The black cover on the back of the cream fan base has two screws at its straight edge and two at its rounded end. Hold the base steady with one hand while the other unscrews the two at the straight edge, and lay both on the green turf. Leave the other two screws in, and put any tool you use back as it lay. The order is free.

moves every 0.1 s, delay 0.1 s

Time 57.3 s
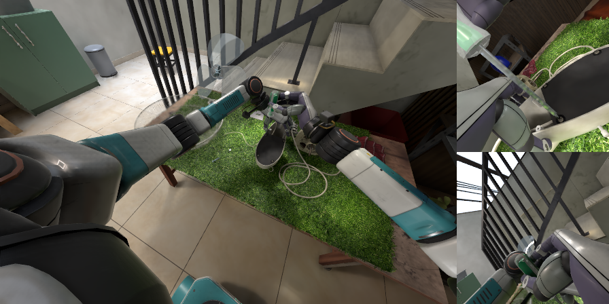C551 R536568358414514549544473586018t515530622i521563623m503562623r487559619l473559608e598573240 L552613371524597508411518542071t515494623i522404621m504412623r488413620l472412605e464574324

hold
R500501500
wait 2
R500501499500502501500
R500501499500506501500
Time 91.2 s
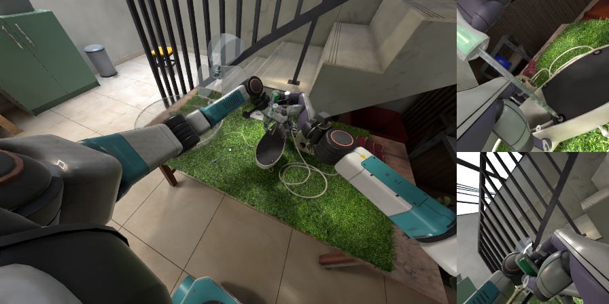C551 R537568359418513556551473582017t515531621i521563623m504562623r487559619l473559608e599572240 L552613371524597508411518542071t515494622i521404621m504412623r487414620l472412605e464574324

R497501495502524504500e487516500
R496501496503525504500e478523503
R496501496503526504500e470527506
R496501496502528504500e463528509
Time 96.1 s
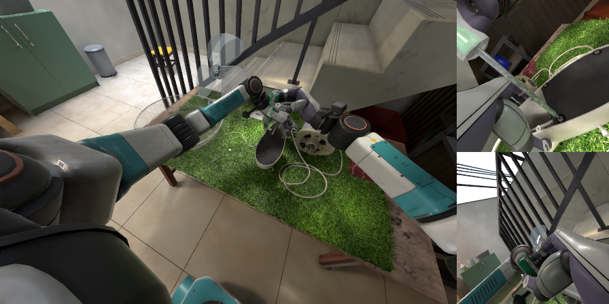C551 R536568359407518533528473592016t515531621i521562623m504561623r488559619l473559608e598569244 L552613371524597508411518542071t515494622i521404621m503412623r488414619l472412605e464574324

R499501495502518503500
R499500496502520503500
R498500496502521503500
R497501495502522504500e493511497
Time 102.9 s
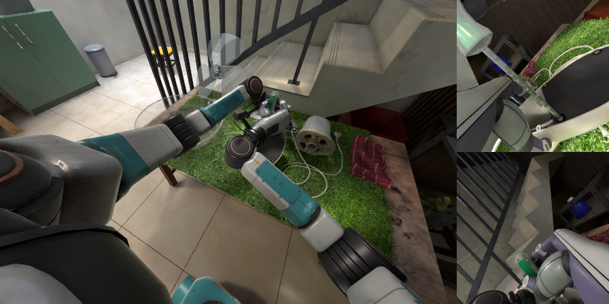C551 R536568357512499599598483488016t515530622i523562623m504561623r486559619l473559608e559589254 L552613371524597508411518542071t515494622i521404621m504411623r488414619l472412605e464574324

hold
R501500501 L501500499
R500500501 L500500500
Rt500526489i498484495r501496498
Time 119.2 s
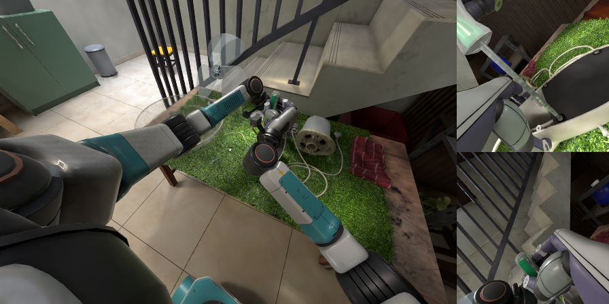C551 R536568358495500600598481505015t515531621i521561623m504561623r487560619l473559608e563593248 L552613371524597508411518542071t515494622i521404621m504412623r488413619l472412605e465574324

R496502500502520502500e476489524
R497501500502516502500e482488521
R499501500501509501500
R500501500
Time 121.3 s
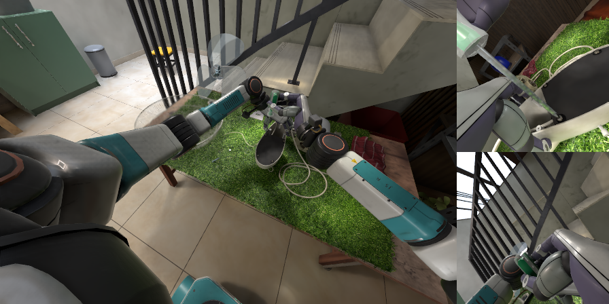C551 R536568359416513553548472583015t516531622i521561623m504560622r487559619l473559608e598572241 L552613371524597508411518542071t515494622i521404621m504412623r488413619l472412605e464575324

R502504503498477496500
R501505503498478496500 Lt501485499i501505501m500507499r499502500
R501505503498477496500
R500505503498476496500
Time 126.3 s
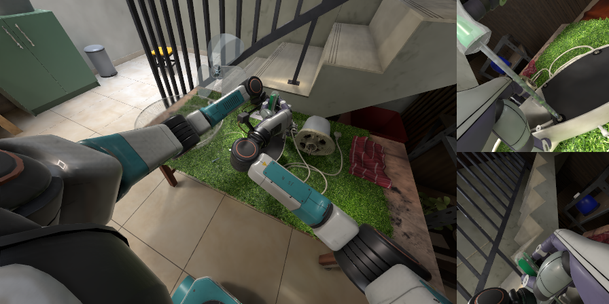C551 R536568358492500600598480507015t516531621i521561623m504560622r487559619l473559608e575584252 L552613371524597508411518542071t515494622i521404621m503411623r487413620l472412605e465575324

R505504503496466495500e545494469
R504504503496466495500e535496468
R504504502496466494500e528495473
R503503502497467494500e525489483
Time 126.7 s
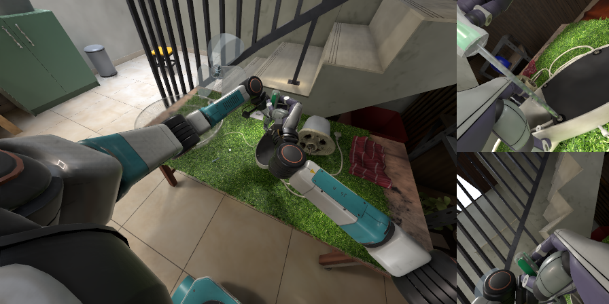C551 R536568359447506585581475553015t516531621i521561623m504560622r487559619l473559608e590581240 L552613371524597508411518542071t515494622i521404621m503412623r487414620l472412605e464575324

R503503502498469495500
R503503503497471496500
R503504503497473496500
R502504503497475496500
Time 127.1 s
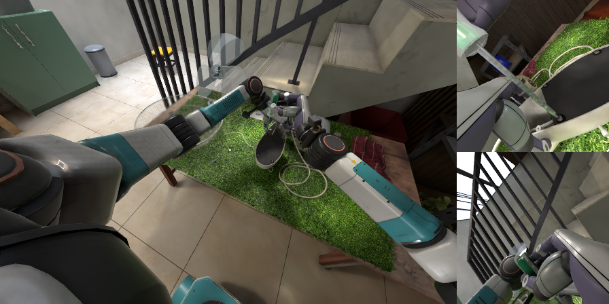C551 R536568359417513554549472583015t516531621i521561623m504560622r487559619l473559608e598572241 L552613371524597508411518542071t515494622i521404621m503412623r487414620l472412605e464575324

R501504502498477496500
R501504502498477496500e495488518
R500504503497477496500t498527487m501498499r501498500
R500505503497476496500
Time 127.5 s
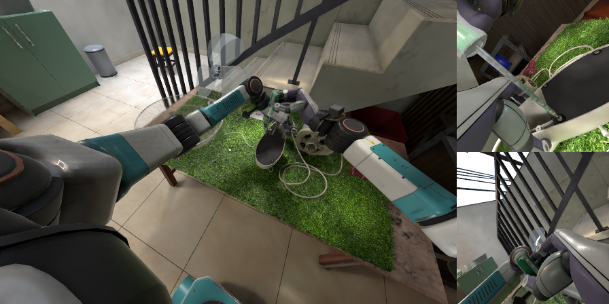C551 R536568360404519523517473595015t516531621i521561623m504560622r487559619l473559608e597566249 L552613371524597508411518542071t515494622i521404621m503412623r487414620l472412605e464575324

R500505503498476495500
R500505502498477496500
R498505501498480496500 L500500500
R499503500499488497500t498527488r500496499
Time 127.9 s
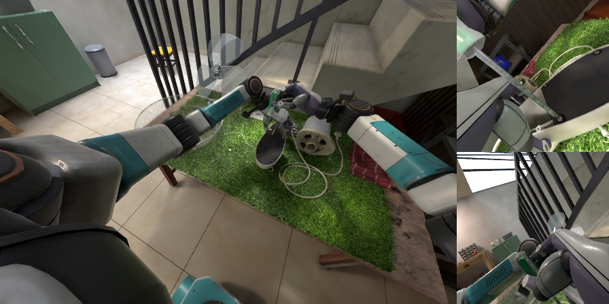C551 R536568360403523493488476596015t516531621i521561623m505560622r488559619l473559608e590559260 L552613371524597508411518542071t515494622i520404621m503412623r487414620l472412605e464575324

R501500498
R502500497500504500500
R501501497501511502500
R501501496502516503500
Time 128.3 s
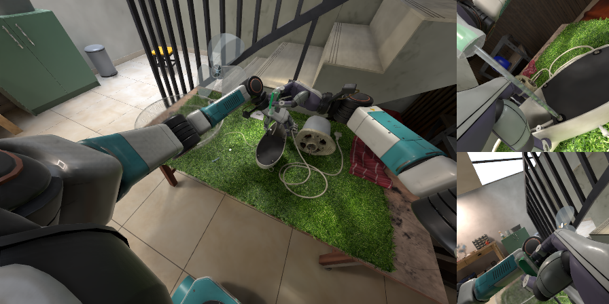C551 R536568360404525486480477595015t516531621i521561623m505560622r487559619l473559608e588556263 L553613371524597508411518542071t515494622i521404621m503412623r487414620l472412605e465574324

R500501495502519503500
R499501495502520503500 L499500500
R499501495502519503500
R499501496502518503500
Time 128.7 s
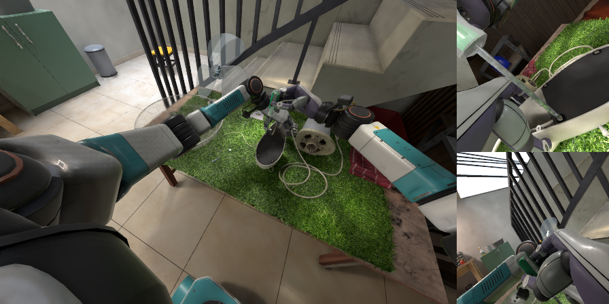C551 R536568359404521517511474596015t515531621i521561623m505561622r487559620l473559608e598565248 L552613371524597508411518542071t515494622i521404621m503412623r487414620l472412605e464575324

R499501496502517503500
R499501496502517503500 L500500500
R500501496502518502500
R499501496502520503500
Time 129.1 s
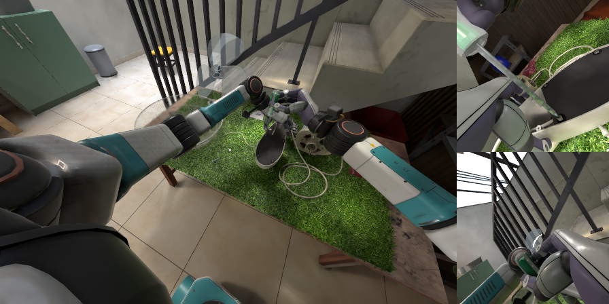C551 R536568359409517538533473590015t515531621i521561623m505561622r487559620l473559608e599569243 L552613371524597508411518542071t515494622i521404621m503412623r487414620l472412605e464575324

R498501496502521503500e493517491
R497501496502522503500e488519495
R497501496503524504500e482523498
R497501496503526504500
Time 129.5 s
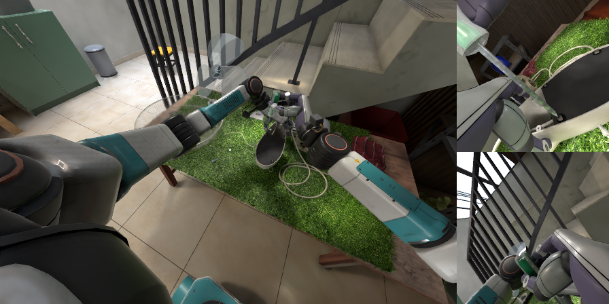C551 R536568359425512565560473575015t515531621i521561623m505561622r487559620l473559608e597575239 L552613371524597508411518542071t515494622i521404621m503412623r487414620l472412605e464574324

R496501496503527504500
R496501497503527504500
R496501497503528504500e455525511 L500500499
R496501498503528504500e452519515 L500500500
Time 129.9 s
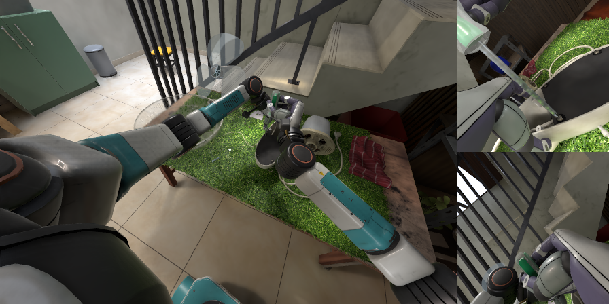C551 R536568358459505591588476541015t515531621i521561623m505561622r487559620l473559608e579589242 L552613371524597508411518542071t515494622i521404621m503412623r487414620l472412605e464575324

R495501498503528504500e448515517
R495501499502527504500t500527488m499498500r501495498e451508520
R496501499502525504500e462497525
R497501499502521503500e475489525
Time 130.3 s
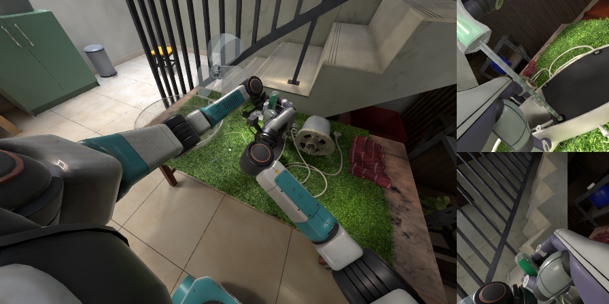C551 R536568358498500600598481502015t515531621i521561623m505561623r488559619l473559608e560592250 L552613371524597508411518542071t515494622i521404621m503412623r487414620l472412605e465575324

R498501500502516502500e483487521
R499501500501510501500
hold
hold
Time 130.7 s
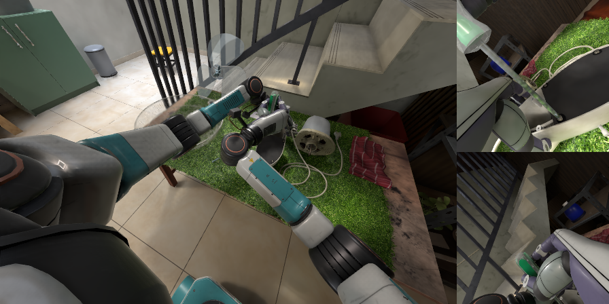C551 R536568358518498598597484482015t515531621i521561623m504561623r488559619l473559608e555589256 L552613371524597508411518542071t515494622i521404621m503412623r487414620l472412605e465575324

hold
R501503501e504498502
R501505501500498500500e510496502
R503505501499492499500e524495498
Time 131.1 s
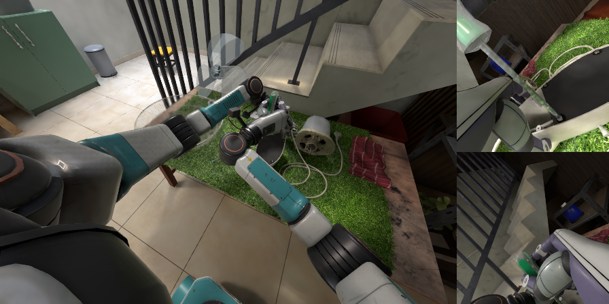C551 R536568358518498598597484482015t515531621i521561623m504561623r488559619l473559608e556588257 L552613371524597508411518542071t515494622i521404621m503412623r487414620l472412605e465575324

R504504501498484498500e533499487 L500500500
R506504502497476496500
R505503502497470495500
R505504502496467495500e553491472
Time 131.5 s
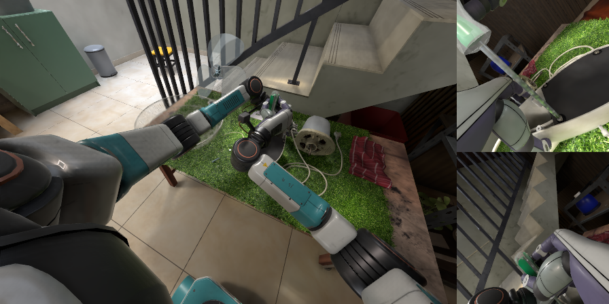C551 R536568358497499600598481503015t516531621i521561623m504560623r488559619l473559608e568587253 L552613371524597508411518542071t515494622i521404621m503412623r487414620l472412605e465575324

R505504502496466495500e544494469
R504503503497466494500e539490473
R504503503497466494500
R504503503497467495500
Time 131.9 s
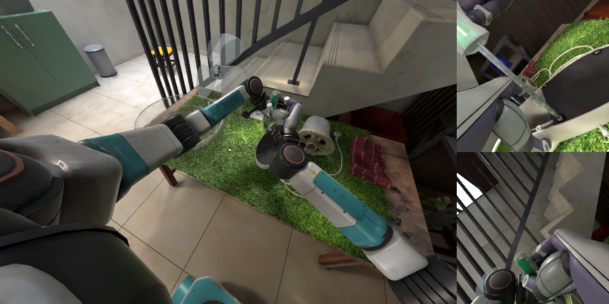C551 R536568359446506584580474554015t516531621i521561623m504560623r488559619l473559608e591580240 L552613371524597508411518542071t515494622i521404621m503412623r487414620l472412605e464575324

R503503502497469495500m500498499r500497499
R502503503497471496500
R503503503497474496500
R503504502497476496500
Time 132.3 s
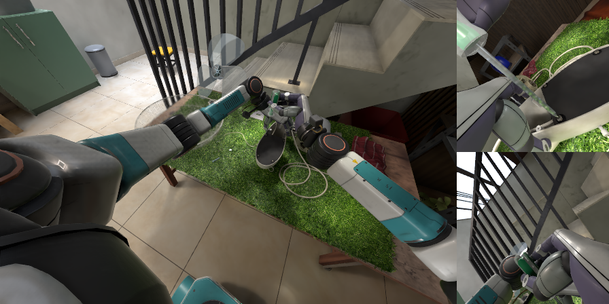C551 R536568360416513553548472583015t516531621i521561623m504560623r488559619l473559608e598572241 L553613371524597508411518542071t515494622i520404621m503412623r487414620l472412605e465574324

R502504502497476496500
R500504502498477496500e491493518
R500505503498477496500e487493523 Lt501485500i501505502m501507500
R499505503498476496500
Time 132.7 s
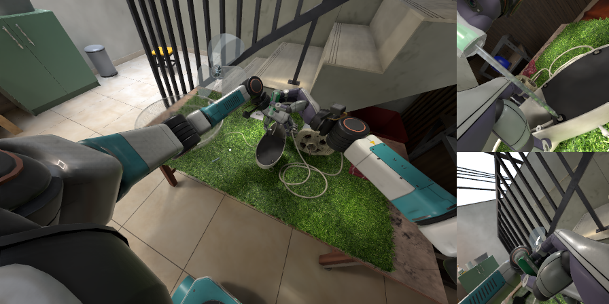C551 R536568360404519522516473595015t516531621i521561623m504560623r488559619l473559608e595568249 L552613371524597508411518542071t515494622i521404621m503412623r487414620l472412605e465575324

R499505503498476495500 L499500500
R499505502498478495500
R499505501498481496500 L500501500
R499503500499488498500
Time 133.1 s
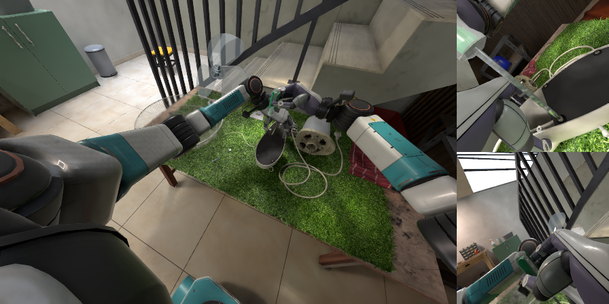C551 R536568360403524493487475596015t517531621i521561623m504560623r488559619l473559608e589561260 L552613371524597508411518542071t515494623i521404621m504412623r487414620l472412605e464575324

R500501499499496499500
R501501497500505500500
R501501496501512501500
R501502496502516502500
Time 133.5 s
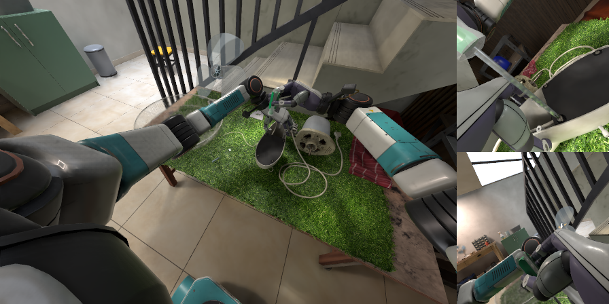C551 R536567360404525490484476596015t516531621i521561622m504560623r488559619l473559608e589561260 L552613371524597508411518542071t515494623i521404621m504412623r487414620l472412605e464575324

R500501496502518503500
R499501495502519503500
R500501495502519503500
R500501496502518503500
